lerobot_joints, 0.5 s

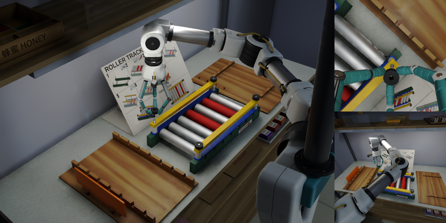R joints 102 37 -83 77 -88 101 -151, 621 -160 977, 0 1 -100, 98 20 0, 23, tips 0 -16 199, 16 10 199, -17 10 199. Torso joints 277. Base. Camera -117 656 1815, 51 -61 -61, -77 -64 -1
{"j1.pos": 101.5, "j2.pos": 37.2, "j3.pos": -83.3, "j4.pos": 77.2, "j5.pos": -87.8, "j6.pos": 100.8, "j7.pos": -151.3, "grip.pos": 13, "thumb_x.pos": 0.0, "thumb_y.pos": -16.3, "thumb_z.pos": 198.5, "index_x.pos": 15.8, "index_y.pos": 9.6, "index_z.pos": 199.2, "middle_x.pos": -16.9, "middle_y.pos": 9.5, "middle_z.pos": 199.0, "t1.pos": 277.4, "forward.pos": 0.0, "left.pos": 0.0, "turn_left.pos": 0.0}

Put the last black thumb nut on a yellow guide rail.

{"j1.pos": 101.6, "j2.pos": 36.8, "j3.pos": -83.3, "j4.pos": 77.1, "j5.pos": -87.8, "j6.pos": 100.9, "j7.pos": -151.0, "grip.pos": 5, "thumb_x.pos": 0.0, "thumb_y.pos": -7.9, "thumb_z.pos": 196.0, "index_x.pos": 2.5, "index_y.pos": 2.7, "index_z.pos": 195.0, "middle_x.pos": -2.2, "middle_y.pos": 1.2, "middle_z.pos": 194.0, "t1.pos": 277.4, "forward.pos": 0.0, "left.pos": 1.9, "turn_left.pos": 0.0}
